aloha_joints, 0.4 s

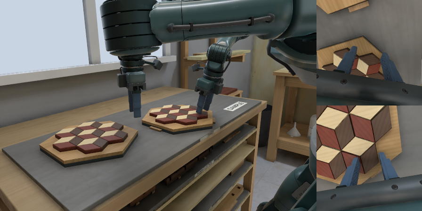R joints 90 24 -109 119 -114 77 -73, 378 -58 58, 24 -3 -97, -12 -99 0, 41. L joints 84 44 -90 96 85 -87 -74, 484 206 105, 0 0 -100, -80 60 0, 51. Torso joints 430. Base. Camera 40 715 314, 55 -79 -28, -82 -57 -2
[1.470, 0.771, -1.566, 1.684, 1.490, -1.513, -1.299, 0.46, 1.573, 0.423, -1.910, 2.084, -1.988, 1.342, -1.272, 0.37, 0.430, 0.000, 0.000, 0.000]

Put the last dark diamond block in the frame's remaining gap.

[1.470, 0.771, -1.566, 1.684, 1.490, -1.513, -1.298, 0.46, 1.671, 0.471, -1.821, 2.143, -1.836, 1.407, -1.314, 0.37, 0.430, 0.000, 0.000, 0.000]
